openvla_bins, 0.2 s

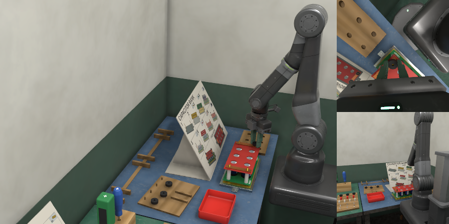R 372 131 1792, -2 90 44, 50 38 -78, 25. Base. Camera 1766, 2 -90 -43

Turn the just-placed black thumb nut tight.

128 128 128 127 200 163 0 128 128 128
